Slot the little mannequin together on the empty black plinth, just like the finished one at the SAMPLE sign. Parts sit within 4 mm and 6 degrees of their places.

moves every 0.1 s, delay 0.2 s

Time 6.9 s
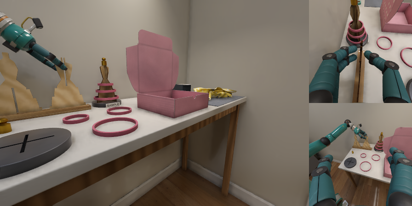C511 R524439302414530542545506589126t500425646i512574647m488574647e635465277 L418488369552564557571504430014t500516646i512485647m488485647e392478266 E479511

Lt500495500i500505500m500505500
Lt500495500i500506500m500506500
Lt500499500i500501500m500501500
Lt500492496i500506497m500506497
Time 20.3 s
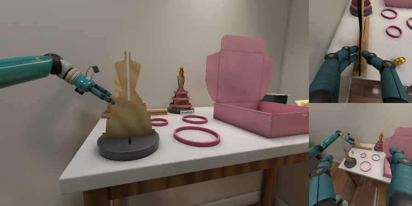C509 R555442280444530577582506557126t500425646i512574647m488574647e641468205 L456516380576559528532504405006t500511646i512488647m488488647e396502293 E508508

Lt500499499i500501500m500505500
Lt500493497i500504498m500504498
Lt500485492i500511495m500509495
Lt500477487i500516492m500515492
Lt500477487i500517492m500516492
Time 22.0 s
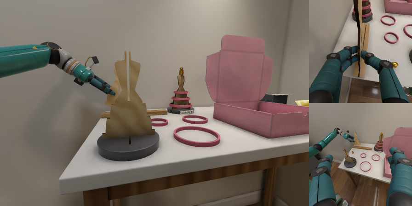C509 R555442281444530577582506557126t500425646i512574647m488574647e641468205 L456506380574559532537504407000t500507645i512491647m488492646e394498293 E508508

L504480494499489500500
L503486496499492500500
L502493498500496499500
L501498499
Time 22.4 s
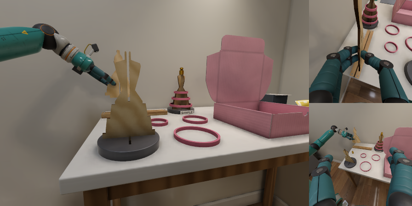C509 R555442280444530577582506557126t500425646i512574647m488574647e641468205 L458497377568559544553503415000t500507645i512491647m488492646e389494290 E508508

hold
hold
hold
B500498501
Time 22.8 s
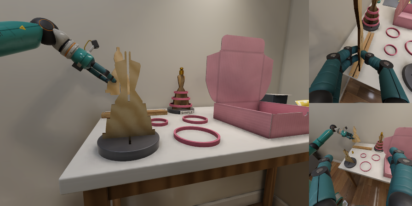C509 R555442280444530577582506557126t500425646i512574647m488574647e641468205 L458495377567558547556503417000t500507645i512491647m488492646e388493289 E508508

B499496504
B498493507
B498489510
L500500500 B498486513
B497483515
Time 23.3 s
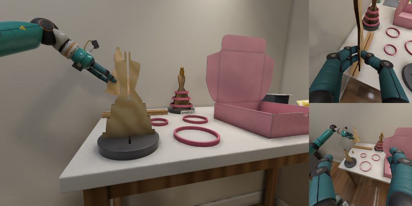C509 R556442280444530577582506557126t500425646i512574647m488574647e642468205 L458495377567558547556503417000t500507645i512491647m488492646e388493289 E508508

Lt500480489i500518491m500517492 B496481517
B496478520
B496476523
B496474525
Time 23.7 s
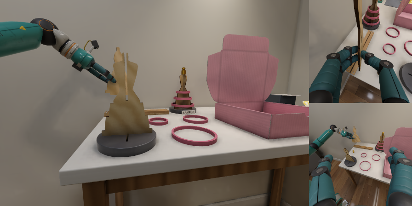C508 R551445283444530577582506557126t500425646i512574647m488574647e637471207 L454498379567558547556503417000t500507645i512491647m488492646e384496292 E508508

B495471527
B495469528
B495467530
B494466531
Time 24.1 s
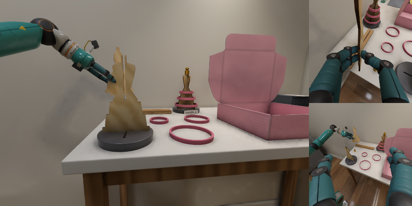C508 R555441282445530578582506557126t500425646i512574647m488574647e641467206 L458494379567558546555503417000t500507645i512491646m488492646e388492292 E508508

B494465533
B494463534
B494462535
B494462535
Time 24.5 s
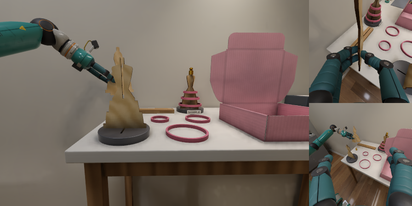C509 R556444281444530577582506558126t500425646i512574647m488574647e643470206 L458497377566558547556503417000t500507645i512491646m488492646e389495289 E508508

B494462535
B494461536
B494461536
B493462535
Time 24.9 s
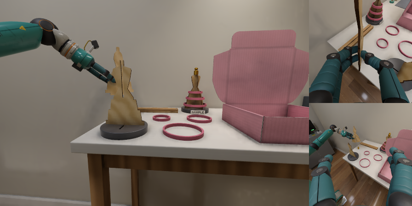C509 R556441280444530577582506557126t500425646i512574647m488574647e642467205 L459494377567558547556503417000t500507645i512491646m488492646e388492290 E508508

B493463534
B494463534
B495464533
B495466532
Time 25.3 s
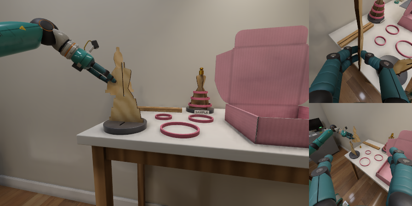C508 R556442282443530576581506558126t500425646i512574647m488574647e643468208 L458495377566558548557503418000t500507645i512491646m488492646e389493288 E508508

B495468530
B494469528
B495471527
B495473525
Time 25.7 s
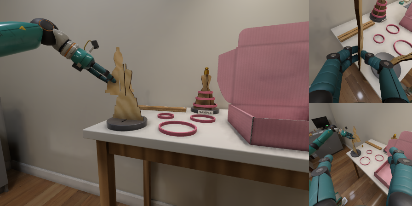C508 R555443282444530577582506557126t500425646i512574647m488574647e641468207 L457495378566558547556503417000t500507645i512491646m488492646e387494290 E508508

B496476522
B496478520
B497481518
B497484516
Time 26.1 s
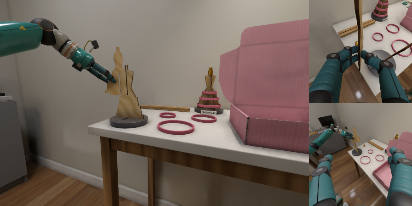C508 R555441279445530578582506557126t500425646i512574647m488574647e640466204 L458493376567558546555503417000t500507645i512491646m488492646e387492289 E508508

B497486513
B498489510
B499492507
B499496504
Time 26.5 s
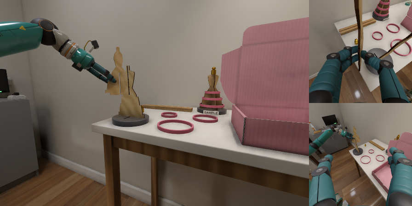C508 R554443285444530577582506557126t500425646i512574647m488574647e640469210 L457496382567558547556503417000t500507645i512491646m488492646e387494294 E508508

hold
hold
hold
hold
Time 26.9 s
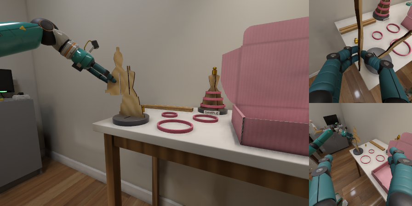C508 R554443285445530578582506557126t500425646i512574647m488574647e639469210 L457496382567558546555503417000t500507645i512491646m488492646e386494295 E508508

hold
hold
L500498499
L502490496500496500500
L504480491501492500500
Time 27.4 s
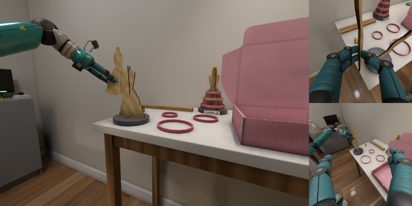C508 R554443285445530578582506557126t500425646i512574647m488574647e639469210 L457496382567558546555503417000t500507645i512491646m488492646e386494295 E508508

L506470487501489501500
L508463483501487501500
L511461480501485501500
L515464479501484501500
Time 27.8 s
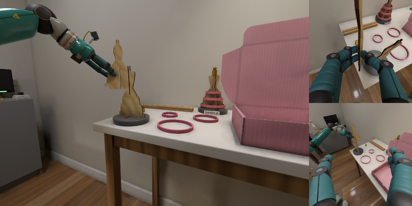C508 R554443285445530578582506557126t500425646i512574647m488574647e639469210 L458488379561558554564504423000t500507645i512491646m488492646e384489294 E508508

L519468478501483501500
L521473477501483501500e516483517
L521478479501485501500e521487520
L519484482501488501500t500480490m500518491
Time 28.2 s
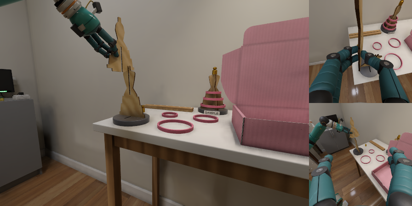C508 R554443285445530578582506557126t500425646i512574647m488574647e639469210 L464472370545557568581506441000t500507645i512491646m488492646e385479297 E508508

L515490486501491501500
L510496490500494500500
L506503494500496500500
L503508497
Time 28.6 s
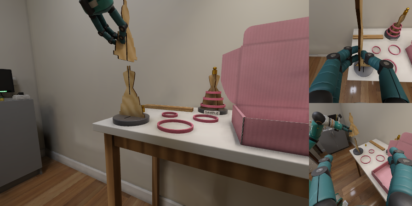C508 R554443285445530578582506557126t500425646i512574647m488574647e639469210 L472464362530556577590509458000t500507646i512491646m488492646e393473304 E508508

L501507499
hold
hold
hold
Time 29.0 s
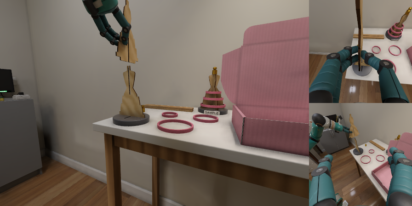C508 R554443285445530578582506557126t500425646i512574647m488574647e639469210 L474466360528556578592509461000t500507646i512491646m488492646e395473305 E508508

L500501500
L500503501499500499500
L500504501499501499500
L500504501499501500500
L499504501499501500500
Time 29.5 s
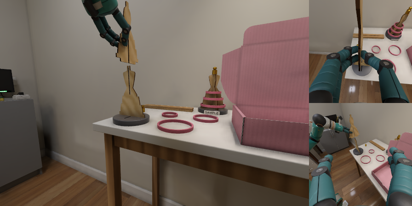C508 R554443285445530578582506557126t500425646i512574647m488574647e639469210 L474467361528557577592508461000t500507646i512491646m488492646e395474305 E508508

L499505501
L500505501
L500504500
L500504500
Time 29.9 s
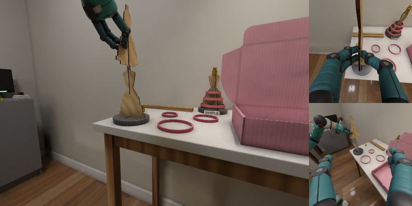C508 R554443285445530578582506557126t500425646i512574647m488574647e639469210 L473469361529557577591507460000t500507646i512491646m488492646e394475305 E508508

L500504500
L500504500
hold
hold
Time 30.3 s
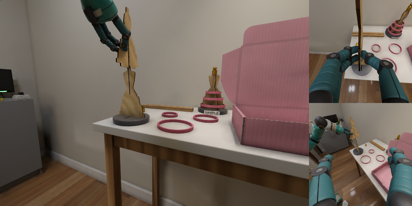C508 R554443285445530578582506557126t500425646i512574647m488574647e639469210 L473471361529557577591507460000t500507646i512491646m488492646e393476304 E508508

hold
L501509501
L501519502
L501523502
L501524503
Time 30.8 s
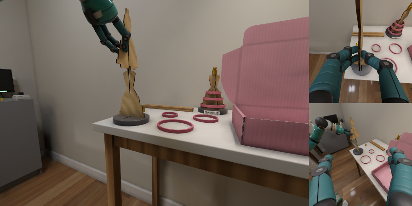C508 R554443285445530578582506557126t500425646i512574647m488574647e639469210 L474473361529557577591507460000t500507646i512491646m488492646e393477304 E508508

L502525503
L502524503
L501520502
L501515501
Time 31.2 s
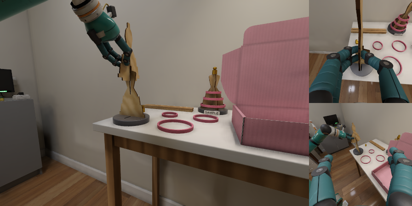C508 R554443285445530578582506557126t500425646i512574647m488574647e639469210 L474483362529557577591507460000t500507646i512491646m488492646e392483302 E508508

L501508501
hold
L500500500
hold
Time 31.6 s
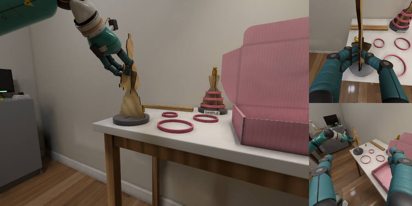C508 R554443285445530578582506557126t500425646i512574647m488574647e639469210 L475490363530557576591507459000t500507646i512491646m488492646e391486301 E508508

L499500500
L499502500500501499500
L500505500
L500506500
L501505500
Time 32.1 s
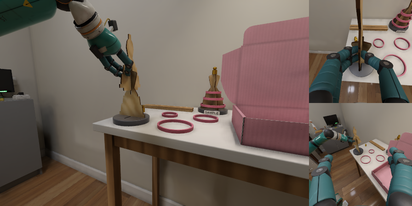C508 R554443285445530578582506557126t500425646i512574647m488574647e639469210 L474491363531557576591506459000t500507646i512491646m488492646e390486301 E508508

L500505500
L500505500
L500505500
L500505500
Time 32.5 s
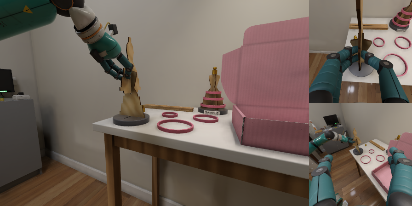C508 R554443285445530578582506557126t500425646i512574647m488574647e639469210 L475493363531557576591506459000t500507646i512491646m488492646e390488300 E508508

L500505500
L500505500
hold
hold
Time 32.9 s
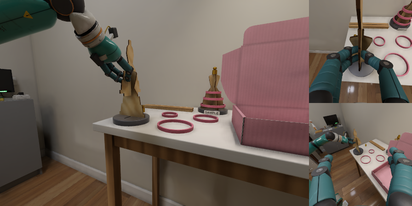C508 R554443285445530578582506557126t500425646i512574647m488574647e639469210 L475495363531557576591506459000t500507646i512491646m488492646e390489300 E508508

hold
L500508500
L500517500499499500500
L500522500
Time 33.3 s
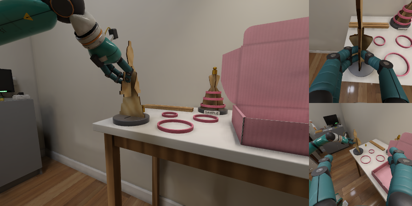C508 R554443285445530578582506557126t500425646i512574647m488574647e639469210 L475496363531557576591506459000t500507646i512491646m488492646e390489299 E508508

L500522500
L500523499
L500522500
L500518500
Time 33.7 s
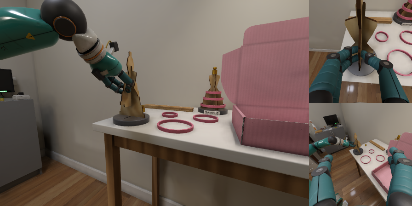C508 R554443285445530578582506557126t500425646i512574647m488574647e639469210 L475506363530558576591506459000t500507646i512491646m488492646e389494298 E508508

L500514500500500501500
L500507500
hold
hold
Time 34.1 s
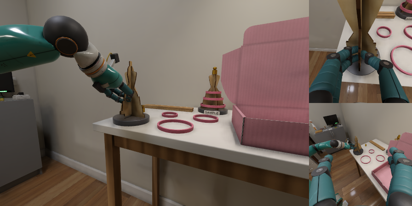C508 R554443285445530578582506557126t500425646i512574647m488574647e639469210 L475513363530558576591507459000t500507646i512491646m488492646e389498296 E508508

L500501500
L500503500
L500504500
L500504500
L500504500
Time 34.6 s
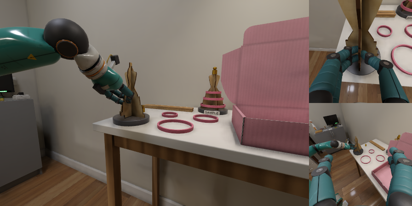C508 R554443285445530578582506557126t500425646i512574647m488574647e639469210 L475514363530558576591507459000t500507646i512491646m488492646e389498296 E508508

L500504500
L500504500
L500505500
L500505500
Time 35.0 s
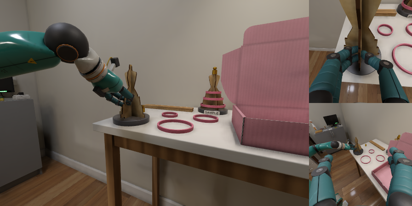C508 R554443285445530578582506557126t500425646i512574647m488574647e639469210 L475516363530558576591507459000t500507646i512491646m488492646e389499295 E508508

L500504500
L500504501
L500500500500500500500
hold
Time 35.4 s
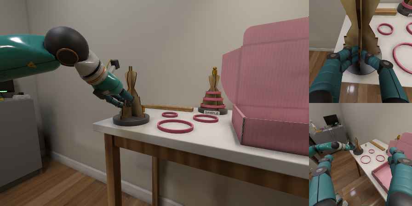C508 R554443285445530578582506557126t500425646i512574647m488574647e639469210 L475517363530558576591507459000t500507646i512492646m488492646e389500295 E508508

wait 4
Lt500481490i500517492m500517491
L500500501t500491496i500508497m500508497
Lt500501500i500499500m500500501
Lt500502500i500498500m500498500
Lt500502500i500497500m500497500
Lt500503499i500497499m500496499
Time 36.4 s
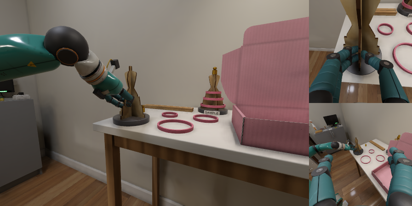C508 R554443285445530578582506557126t500425646i512574647m488574647e639469210 L475517363530558576591507459000t500508646i512491647m488491647e388500295 E508508

Lt500510500i500492500m500492500
Lt500513499i500490500m500490500
Lt500510500i500493500
Lt500504500i500496500
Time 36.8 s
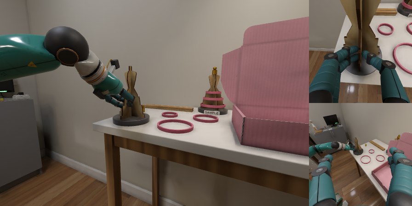C508 R554443285445530578582506557126t500425646i512574647m488574647e639469210 L475517363530558576591507459009t500513646i512487646m488487646e389500295 E508508

Lt500501500
hold
hold
L496494492t500505500i500495500m500495500
L492487484500501500500t500514500i500486500m500487500
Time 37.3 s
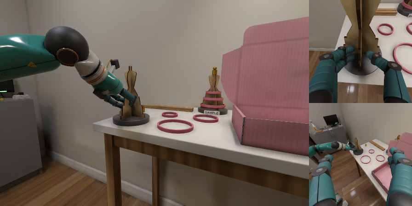C508 R554443285445530578582506557126t500425646i512574647m488574647e639469210 L475517363530558576591507459026t500522645i512479646m488479647e389500295 E508508

L487479481500502500500t500521500i500479500m500479500
L484474483501504499500t500525500i500474500m500475500
L483474488501506499500t500524500i500473500m500473500
L485477491501506499500t500527500i500477500m500472500
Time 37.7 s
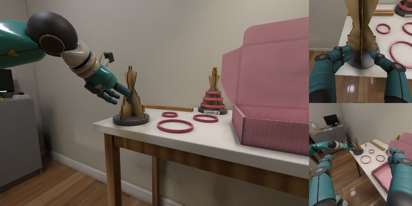C508 R554443285444530578582506557126t500425646i512574647m488574647e639469210 L471511358531558576590507458050t500535646i512467647m488468647e384496292 E508508

L492482493501506499500t500521500i500481500m500480500
L500488493501506500500m500488499
L509494492500505500500t500506499i500490499m500493499
L518500491500505500500t500505499
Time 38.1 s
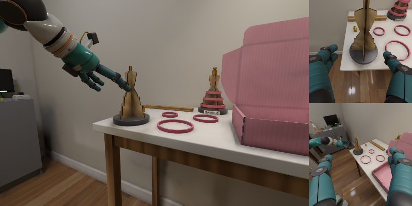C508 R554443285444530578582506557126t500425646i512574647m488574647e639469210 L466501353538556574586506450113t500567646i512437647m488434647e375485284 E508508

L528506489500505500500i500497500
L536509488499506501500t500501500
L542511487499507501500
L545514487500508501500
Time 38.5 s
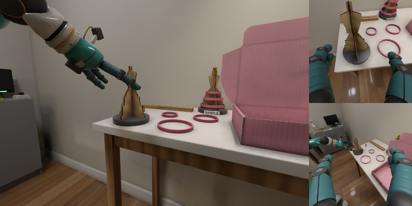C508 R554443285445530578582506557126t500425646i512574647m488574647e639469210 L473501349544556570582506444126t500574645i512428646m488428646e378487288 E508508

L546517493500511500500
L544520500501513499500
L540522508501514499500
L536523513502514498500
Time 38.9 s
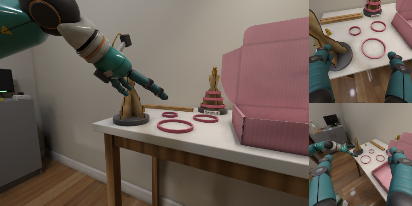C508 R554443285445530578582506557126t500425646i512574647m488574647e639469210 L493507344552557564574507433126t500574645i512428647m488427646e392497299 E508508

L529521513502512498500
L521519510501509499500
L513517507501506499500
L508516505501503499500
